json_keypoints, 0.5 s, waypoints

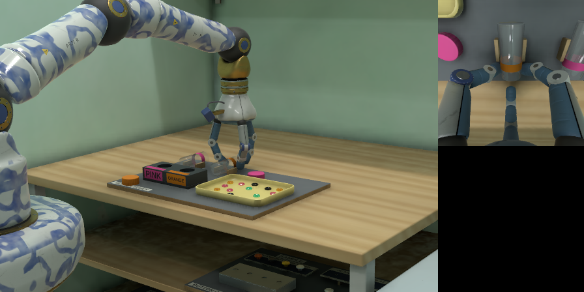R 680 97 30, 0 0 -100, 38 92 0, 36, tips 0 -24 147, 20 13 147, -27 16 147. Base. Camera -382 -1025 406, 65 72 -22, 74 -67 -3
{"arm": {"points": [680.0, 96.8, 149.7, 669.3, 70.7, 29.8, 690.7, 122.8, 29.7], "thumb": [0.0, -23.5, 147.1], "index": [19.7, 12.9, 147.1], "middle": [-27.3, 15.7, 146.8]}, "base": [0.0, 0.0, 0.000]}

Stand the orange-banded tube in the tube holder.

{"arm": {"points": [672.1, 95.8, 167.6, 668.9, 77.5, 47.3, 685.4, 115.8, 48.2], "thumb": [0.0, -17.1, 144.0], "index": [11.2, 3.5, 142.2], "middle": [-27.7, 15.8, 146.9]}, "base": [0.6, -0.9, 0.000]}
